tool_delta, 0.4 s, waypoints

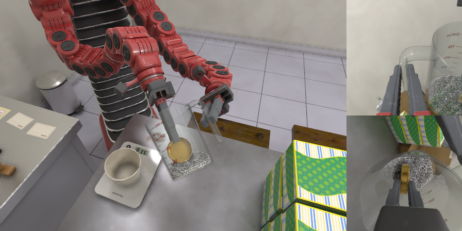R -13 412 298, 34 56 -75, 24 -83 -51, 13. L 62 332 285, -28 -36 -89, -78 62 -1, 9. Camera 695, -3 74 67, 100 4 0

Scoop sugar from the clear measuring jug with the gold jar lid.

R498505525497501500487 L503500499502503501491
